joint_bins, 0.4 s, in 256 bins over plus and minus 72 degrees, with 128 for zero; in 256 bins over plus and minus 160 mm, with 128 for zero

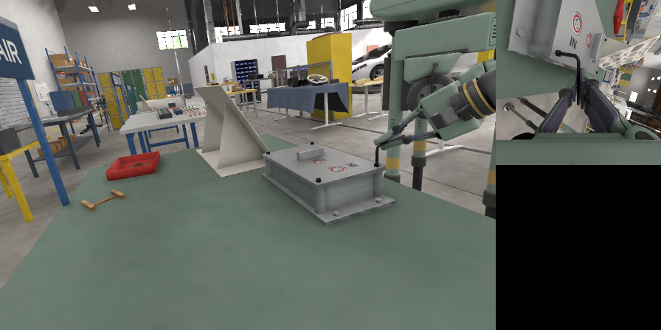R joints -108 106 84 133 15 63 -10, 500 6 978, 4 -86 -51, 5 -51 86, 4. Torso joints 614. Base. Camera 1071 246 1139, -60 -74 -30, -75 65 -12

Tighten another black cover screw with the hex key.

133 126 130 123 129 135 132 0 128 128 128 128
